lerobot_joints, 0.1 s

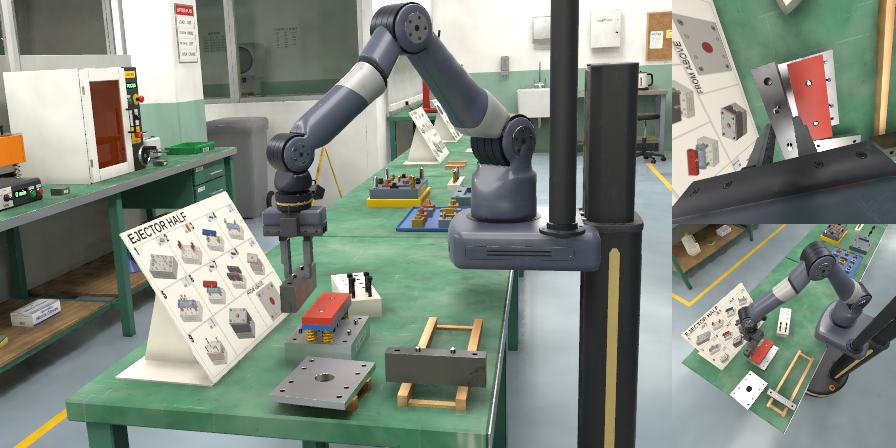R joints -48 54 70 0 57 136, 425 398 151, 0 -1 -100, -100 -4 0, 28. Torso joints 592. Base. Camera 5 1712 531, 25 -95 -21, -97 -24 -5
{"j1.pos": -47.6, "j2.pos": 53.6, "j3.pos": 70.0, "j4.pos": -0.3, "j5.pos": 56.6, "j6.pos": 135.6, "grip.pos": 25, "t1.pos": 592.1, "forward.pos": 0.0, "left.pos": 0.0, "turn_left.pos": 0.0}

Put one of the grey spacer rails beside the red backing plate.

{"j1.pos": -47.5, "j2.pos": 54.3, "j3.pos": 70.0, "j4.pos": -0.6, "j5.pos": 56.0, "j6.pos": 137.8, "grip.pos": 1, "t1.pos": 592.7, "forward.pos": 0.0, "left.pos": -0.1, "turn_left.pos": 0.0}
